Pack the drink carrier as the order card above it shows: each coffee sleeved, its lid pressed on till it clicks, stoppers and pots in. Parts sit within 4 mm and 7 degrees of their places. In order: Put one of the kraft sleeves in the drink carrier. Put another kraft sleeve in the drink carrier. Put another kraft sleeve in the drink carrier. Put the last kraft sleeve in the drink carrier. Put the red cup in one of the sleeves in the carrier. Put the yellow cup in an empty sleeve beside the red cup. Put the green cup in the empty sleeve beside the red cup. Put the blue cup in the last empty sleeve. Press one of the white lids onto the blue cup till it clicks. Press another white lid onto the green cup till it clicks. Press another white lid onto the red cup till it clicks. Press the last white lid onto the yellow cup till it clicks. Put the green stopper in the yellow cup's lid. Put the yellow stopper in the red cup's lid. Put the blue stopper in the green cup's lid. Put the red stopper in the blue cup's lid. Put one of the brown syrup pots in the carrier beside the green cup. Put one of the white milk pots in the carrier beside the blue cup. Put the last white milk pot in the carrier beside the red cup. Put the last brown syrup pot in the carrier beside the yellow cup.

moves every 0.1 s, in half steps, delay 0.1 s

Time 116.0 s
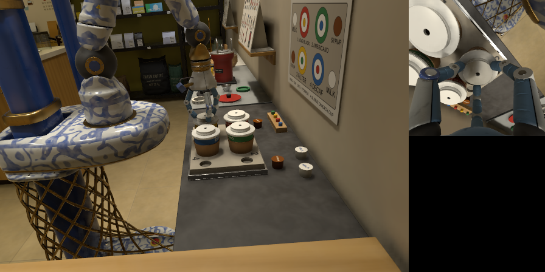C526 R494583468500600500472500596056t500465646i532519646m469519646e451452458

R500476500t500493500i505503500m494503500
R500480500t500494500i504502500
R500488500
hold
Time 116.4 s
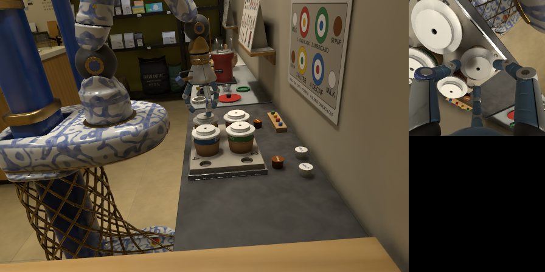C526 R494578468500600500472500596068t500458646i536521646m464521646e446451457

hold
R507492505t500502500i498499500m502499500
R515482512500498500500t500508500i493496500m507496500
R534484525500496500500t500512500i490494500m510494500
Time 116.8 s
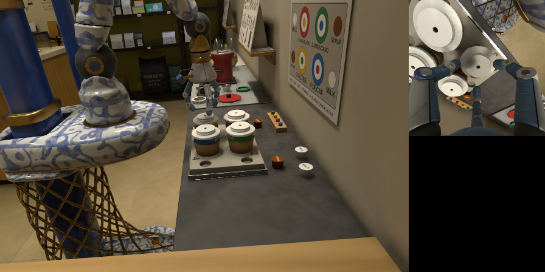C526 R495577469500600500472500596067t500459646i536521646m464521646e446451457

R552490538501494498500t500512500i490494500m509494500
R567498549501492498500t500512500i490494500m509494500
R574502556501490498500t500510500i490494500m509495500
R577508559499490497500t500505500i496498500m508496500
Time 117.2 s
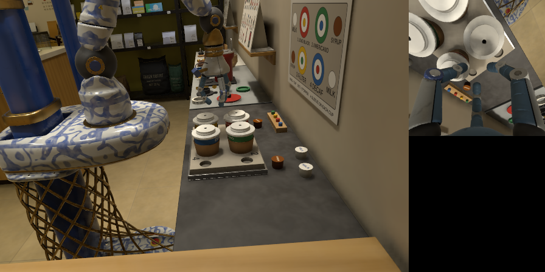C526 R507575478500600500467500594040t500474646i524514646m474514646e452453460

R577512559499488497500t500503500i496498500m503498500
R577518557501488498500t500499500i500500501
R576524555501488496500t500504499i495497499m503498499
R574528556501488496500t500501500i499499500m501500500
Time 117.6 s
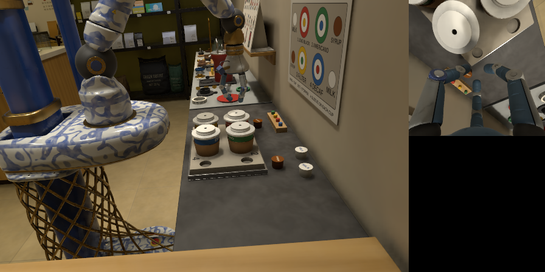C526 R524578491501600499459501591031t500477646i520512647m479512646e466461466

R574532556501488496500t500502499i496498498m503499499
R574536554501488496500t500506498i492495496m507496497e552560538
R572536553501488496500t500500501i499500500m500500501
R572536555501490496500t500503499i496498499m504498499
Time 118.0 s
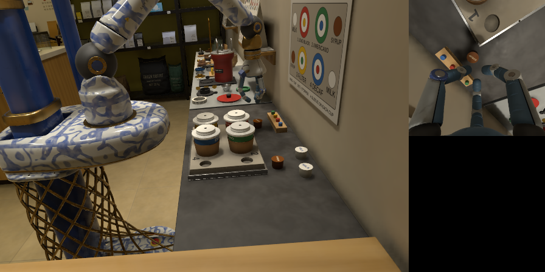C526 R541585504502600500450501587020t500482645i514508644m484509644e479474474

R572538555501490496500t500496501i505503502m497502502
R567538551501492496500t500497501i504502502
R557536542501494498500
R539532527501496498500
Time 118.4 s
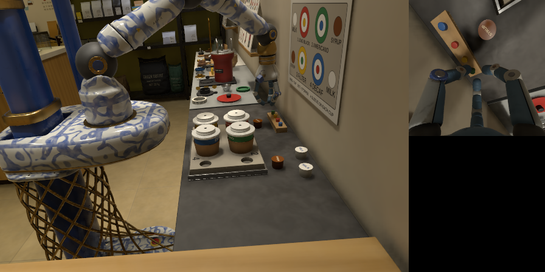C526 R555594516502600500445501583025t500479646i517510646m482510646e489491481

R522526516
R508514507501498496500
hold
hold
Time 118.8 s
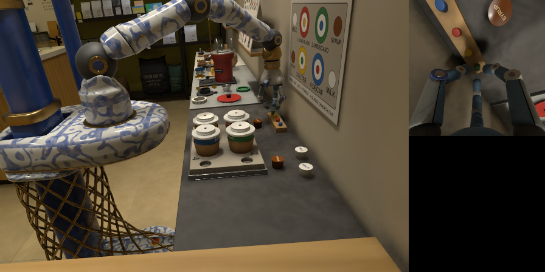C526 R560598519503600500443502582027t500478647i518511647m482511646e493501484

R500498500500500500500
hold
R500500500
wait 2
R500514500
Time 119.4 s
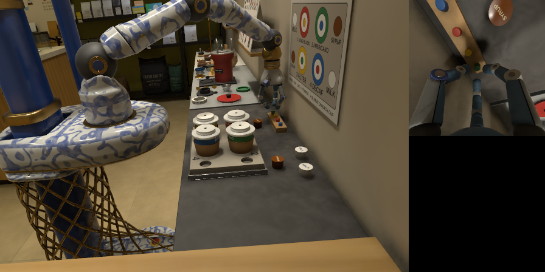C526 R560598519503600500443502582027t500478647i518511647m482511646e493501484

R501528503
R501526503
R500518500
R499508497
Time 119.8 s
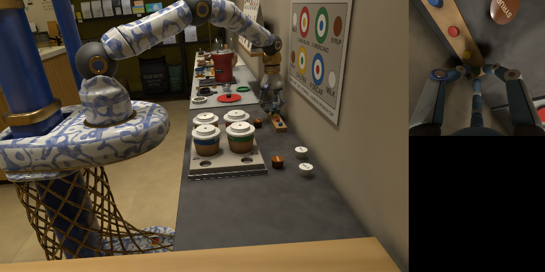C526 R560603519503600500443502582027t500478647i518511647m482511646e494504484

hold
R500500500
hold
Rt500503500i497498500m502499501
Rt500506500i495497500m504498501
hold
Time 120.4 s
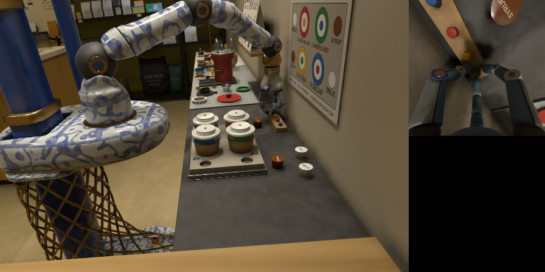C526 R560604519503600500443502582026t500479647i518511647m482511646e494504484

Rt500506500i495497500m505497500
Rt500506500i495497500m506496500
Rt500505500i495497500
Ri495497499m506496499
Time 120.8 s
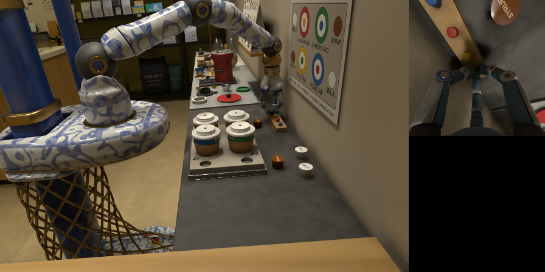C526 R560604519504600500443502582013t500486647i512507647m487508647e494504484

Rt500504497i494497496m506496496
Rt500508495i490494493m511494493
Rt500512493i486492490m515492490
R500496500i486492492
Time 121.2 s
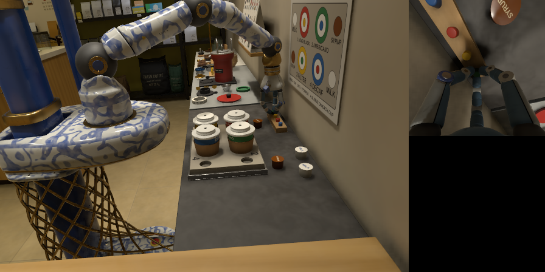C526 R560604519503600500443502582010t500487647i511506647m488507647e494504484

R500482500t500511495
R499468497
R494462494
R485462488
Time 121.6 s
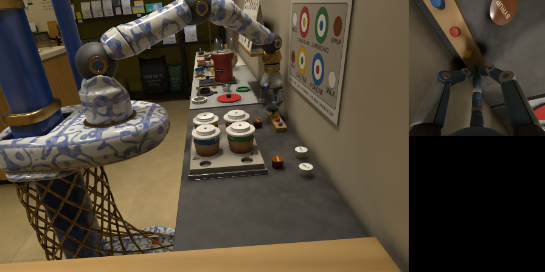C526 R560600519504600500443502582009t500488646i511506646m489507647e493502484

R464460475
R444460459
R431462448499502502500
R426466444
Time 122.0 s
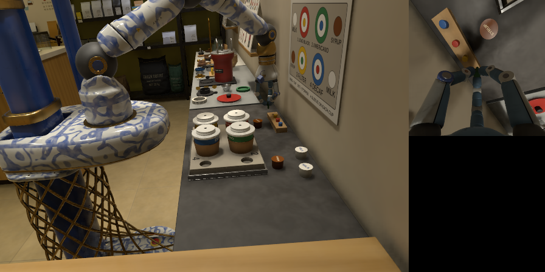C526 R553592513504600500443502582009t500488646i511506646m489507647e488488480

R423468441499502502500
R421470440499502502500
R421470442499502502500
R421470440499504502500
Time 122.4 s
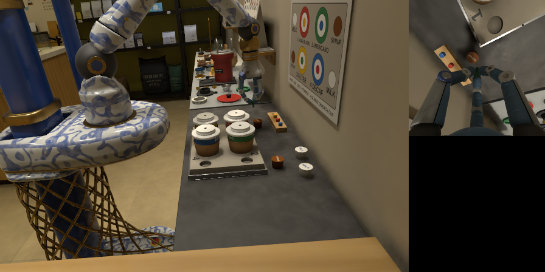C526 R536585501504600501444502583009t500488646i511506646m489507647e477471472

R421470440e436448471
R421470440e433452472
R421470442499502504500i486493492m513491492
R421470440
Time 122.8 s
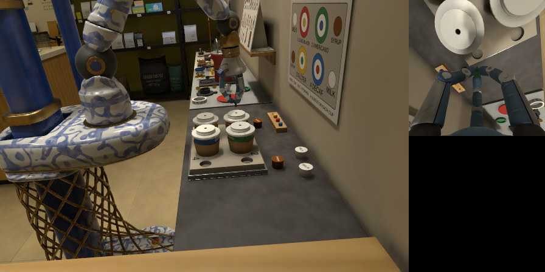C526 R518578488505600501446502584009t500488646i511506646m489507647e462458464

R423472441499502502500
R425474444499502502500
R436482452
R451492464
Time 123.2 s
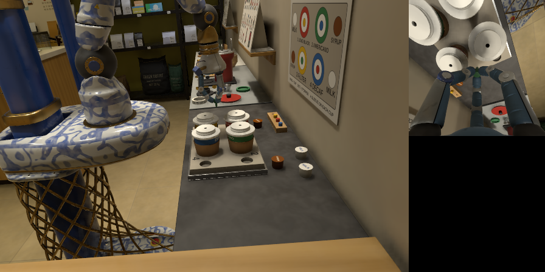C526 R501572474505600501447502585009t500488646i511506646m489506647e445450457

R470504477
R485510488
R496508494
hold
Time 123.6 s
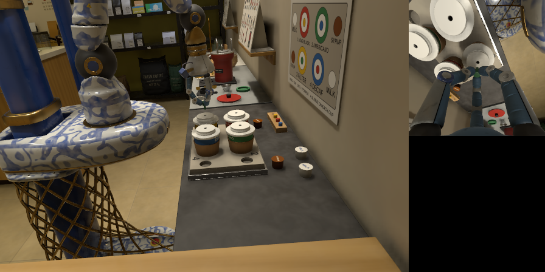C526 R494572469504600500447502585009t500488646i511506646m489506647e439449454

hold
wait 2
R500502500
R500506500
R498510499
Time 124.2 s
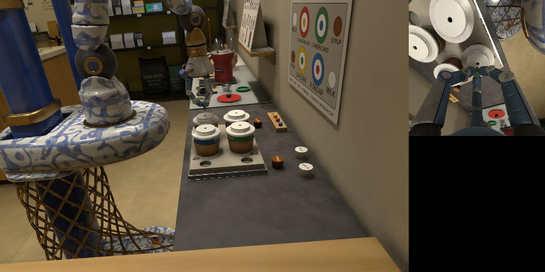C526 R494573468504600500447502585009t500488646i511506646m489506647e440449454

R498510499
R498510499
R500510500
R500510500
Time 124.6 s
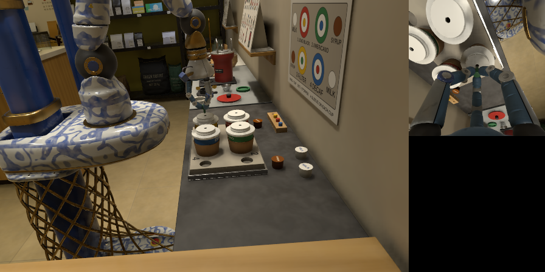C526 R493575468503600500447502585009t500488646i511506646m489506647e442449455

R500510500
R500510500
R500510500
R500510500
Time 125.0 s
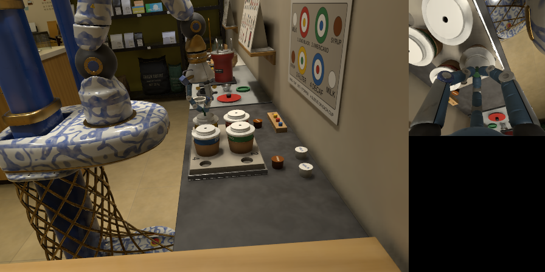C526 R493577468503600500447502585009t500488646i511506646m489506647e444450455

R500510500
R500510500
R500510500
R501508498
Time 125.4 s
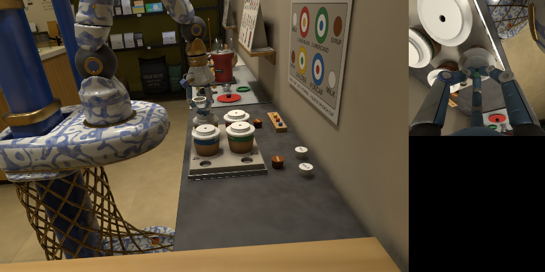C526 R493580469503600500447502585009t500488646i511506646m489506647e446451456

hold
R500500500
hold
hold
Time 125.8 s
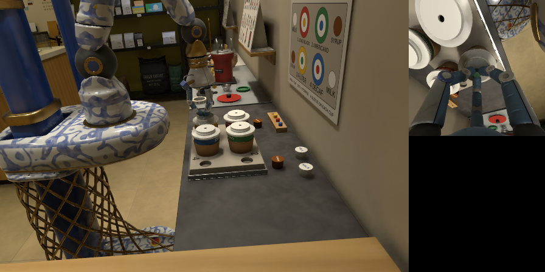C526 R494581468504600500447502585009t500488646i511506646m489506647e447451456

Rt500505497i493496496m507496496
Rt500501500i499500500m501500500
Rt500499500i501500500m499500500
R500498500t500498500i501501500m499501500
Rt500498500i502501500m498501500
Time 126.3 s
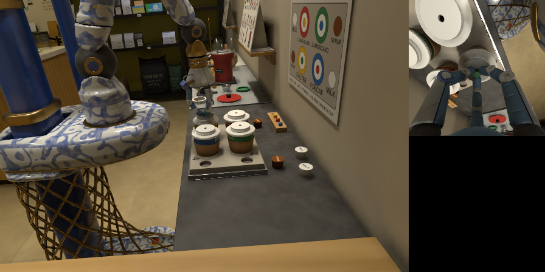C526 R493581468504600500447502585012t500486647i512507647m487507647e447451456

R500496500t500497500i502501500
R500480500501500498500t500493500i506504500m494503500
R502466501
R507462505
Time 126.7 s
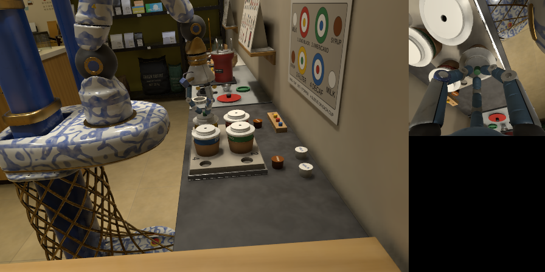C526 R494577468504600500447502585020t500481647i515509647m484509647e445450455

R518466510i502501500
R533482520498500499500m500500499
R551498531
R572510542
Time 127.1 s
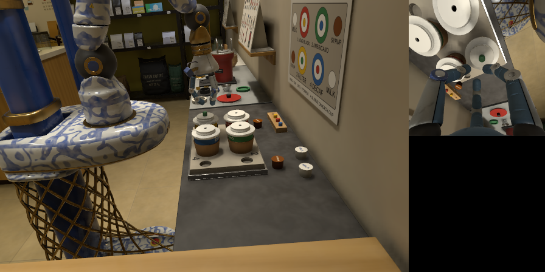C526 R499572472505600500447503585027t500479647i518511647m481511647e442449455

R584516549501500498500
R589522553
R589526553
R589530553
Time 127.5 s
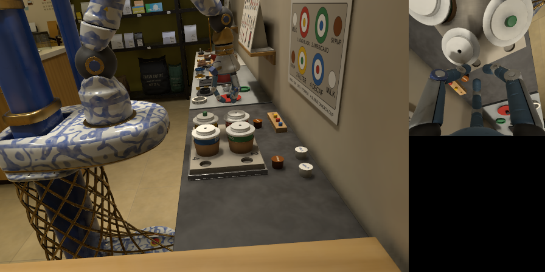C526 R518576483505600499447503585026t500479647i518511647m482510646e458456461

R586534552501500496500e567550539
R584538551e563556539
R586540552e562564535
R586540550501500496500e560568534
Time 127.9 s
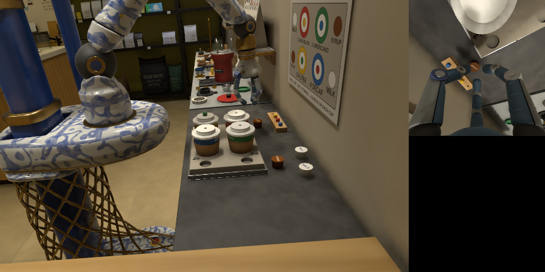C526 R537584495505600500447503585026t500479647i518511647m482510646e474468469

R584540549
R579542547
R572542542
R551536531
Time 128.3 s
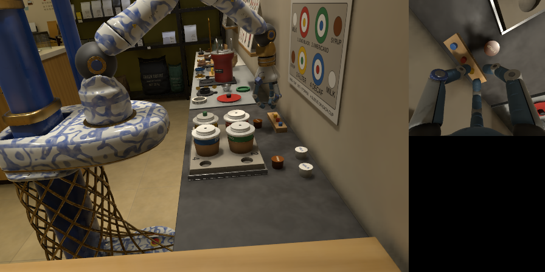C526 R555593506505600500447503585026t500479647i518511647m482510646e487485476

R528528516
R511514506
R504504501
hold
